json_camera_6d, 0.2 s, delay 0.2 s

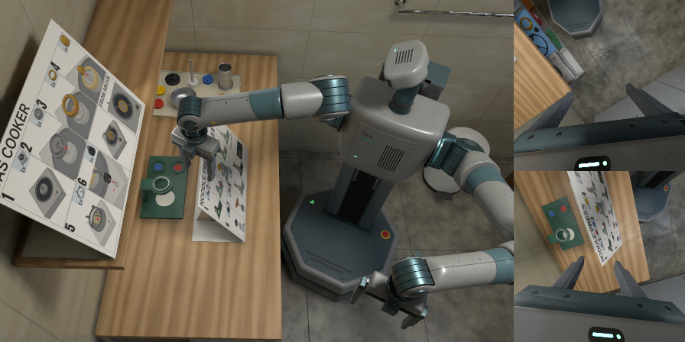R -171 -2 1328, -4 54 84, 88 42 -23, 73. L 318 364 1160, -4 54 84, 89 40 -22, 128. Base. Camera 1505, 4 -54 -84
{"right": {"position": [-0.171, -0.002, 1.328], "rotation": [0.474, -0.730, 0.493, 0.880, 0.416, -0.230], "gripper": 0.073}, "left": {"position": [0.318, 0.364, 1.160], "rotation": [0.450, -0.741, 0.498, 0.892, 0.396, -0.217], "gripper": 0.128}, "base": [0.000, 0.000, 0.000]}

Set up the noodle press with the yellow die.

{"right": {"position": [-0.154, -0.098, 1.383], "rotation": [0.588, -0.668, 0.456, 0.808, 0.511, -0.294], "gripper": 0.067}, "left": {"position": [0.319, 0.363, 1.160], "rotation": [0.451, -0.740, 0.500, 0.892, 0.397, -0.217], "gripper": 0.128}, "base": [0.000, 0.000, 0.000]}
